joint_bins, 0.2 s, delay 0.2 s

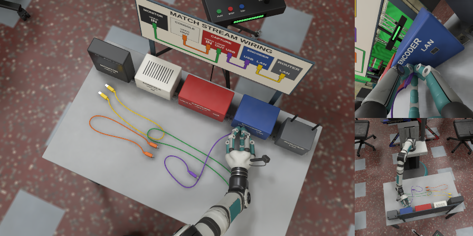R joints 24 63 86 130 59 44, 820 -155 49, 94 31 -17, -26 29 -92, 14, tips 0 -10 148, 10 -2 148, 9 13 146, -10 16 147, -17 -7 147. Torso joints 664. Base. Camera 387 -98 1403, 27 13 -95, 43 -90 0

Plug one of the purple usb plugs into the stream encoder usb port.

128 126 131 128 129 127 0 128 130 125 124 129 123 124 123 125 131 124 125 134 130 125 128 128 128 128
